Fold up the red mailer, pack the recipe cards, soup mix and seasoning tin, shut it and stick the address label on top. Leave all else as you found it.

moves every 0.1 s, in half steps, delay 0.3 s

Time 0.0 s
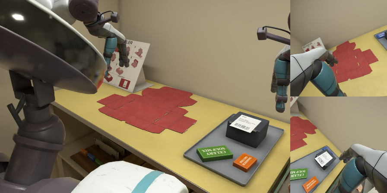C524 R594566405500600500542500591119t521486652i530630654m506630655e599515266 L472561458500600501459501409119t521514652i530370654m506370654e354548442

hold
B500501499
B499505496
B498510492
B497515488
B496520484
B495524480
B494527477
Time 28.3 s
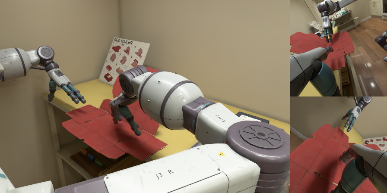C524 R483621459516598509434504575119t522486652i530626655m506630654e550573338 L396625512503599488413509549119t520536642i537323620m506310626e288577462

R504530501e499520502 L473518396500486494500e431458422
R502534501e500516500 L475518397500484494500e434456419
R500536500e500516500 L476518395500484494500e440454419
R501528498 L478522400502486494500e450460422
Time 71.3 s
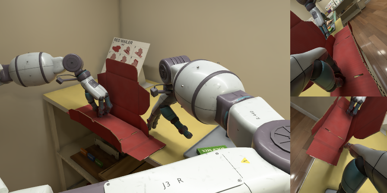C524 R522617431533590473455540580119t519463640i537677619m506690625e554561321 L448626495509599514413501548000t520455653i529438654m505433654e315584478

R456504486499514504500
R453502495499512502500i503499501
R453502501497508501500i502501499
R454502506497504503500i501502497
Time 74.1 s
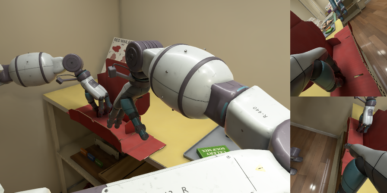C524 R487602399510591460452540578119t519463640i538678619m506690626e555556309 L448626495509599514413501548000t520455653i529438654m505433654e315584478

R509562505
R521534520497498501500
R532510530500496500500
R536498537500494500500
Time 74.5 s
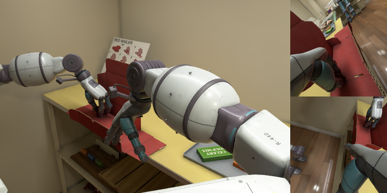C524 R487614397508591459452540578119t519463640i538678619m506690626e557562304 L448626495509599514413501548000t520455653i530438654m505433654e315583478

R536498537500492500500m499499500
R530500542500492500500m498500499
R525500544501492498500m497501498e495494534
R518500548501492498500m496503497
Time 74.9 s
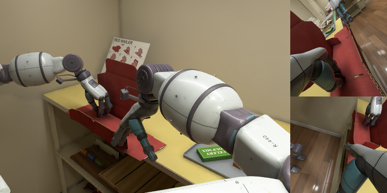C524 R495614404510590459447540575119t519463640i538678619m507688627e557564308 L448626495509599514413501548000t520455653i530438654m505433654e315583478

R510498547501494498500m496503497
R504500531
R502500513m499502498
R501502503502500501500m502501499
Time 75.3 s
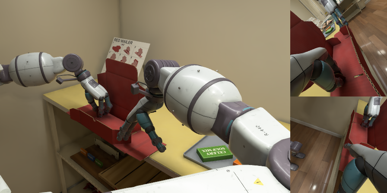C524 R498614413513590459444541572119t519463640i538678619m505690625e555564316 L448626495509599514413501548000t520455653i530438654m505433654e315584478

Rm505499501
R501502503m506498503
Rm506497503
R497500514500498500500m503498502
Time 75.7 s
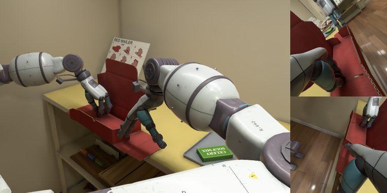C524 R499614414513591460443540572119t519463640i538678619m507690625e555564317 L448626495509599514413501548000t520455653i530438654m505433654e315584478

R494498532500492500500m499503496
R489498545501488498500m494504494
R486498550504486495500m490505492e487492551
R482500549508484490500m489505492e487488546
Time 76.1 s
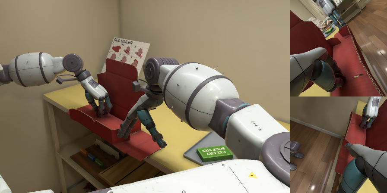C524 R498614417514591460442540571119t519463640i538678619m511687629e555564320 L448626495509599514413501548000t520455653i530438654m505433654e315584478

R477502545513484485500m494503496e487486540
R470504541516486484500i500503496m503499503e486482537
R464508532515488486500i500504494m506497505
R462512519512490489500i501504494m506497505
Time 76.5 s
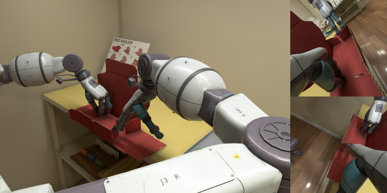C524 R495613427524591467437540566119t519463640i537676621m499693620e552562331 L448626495509599514413501548000t520455653i530438654m505433654e315584478

R459516503506494494500i501503495
R468512496503498497500i502501499
R484506499i502498504
R499486504i503496507
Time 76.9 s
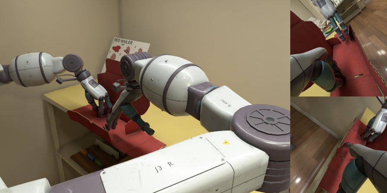C524 R487615431534591476436541565119t519463640i537680615m506690625e549561336 L448626495509599514413501548000t520455653i530438654m505433654e315584478

R508456509i503494507
R507440504503500503500i502493507e499472491
R499448489506504508500i500504494e508480471
R487478468511506516500i498505494e521508442
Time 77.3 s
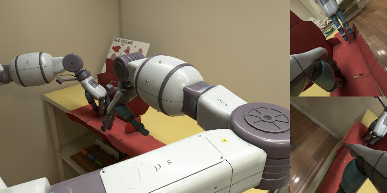C524 R486610432534591477436540565119t519463640i539674624m506690625e549559337 L448626495509599514413501548000t520455653i530438654m505433654e315584478

R476514446518508523500i498506494
R470536433523510527500i499505494
R466542430524512529500i500505494
R466544430523512531500e521566379
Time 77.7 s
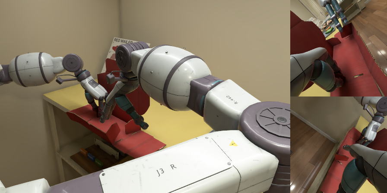C524 R482606425523596485435527571119t519463640i538674624m506690625e553560326 L448626495509599514413501549000t520455653i530438654m505433654e315583478

R466548432523510531500i500500499
R474560445517508525500i500500499
R489576471510506514500i500499500
R501574498i500499501
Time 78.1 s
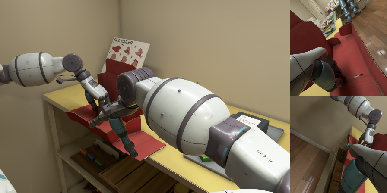C524 R473617409500600503439497579119t519463640i538678618m506690626e558574301 L448626495509599514413501548000t520455653i530438654m505433654e315584478

R512550515e500522494
R520518521497500501500e500500506
R525494525496500499500
R529482528497500497500
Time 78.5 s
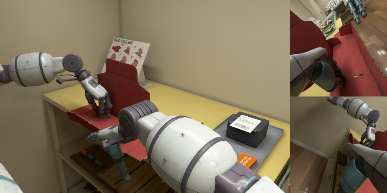C524 R473629408496600506441493580119t519463640i538678619m506690626e558584293 L448626495509599514413501548000t520455653i530438654m505433654e315584478

R530480531497500497500
R522486511496500499500m500499500
R508494475
R501514452499504504500
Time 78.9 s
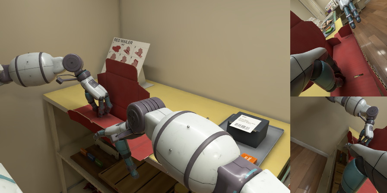C524 R480626414497600504440496580119t519463640i538677619m507690626e558582296 L448626495509599514413501548000t520455653i530438654m505433654e315584478

R504544449499510515500m500501500e494524424
R509570453496516524500m500501500e490536415
R515582454497518528500e483544410
R514588465496516524500e483548425
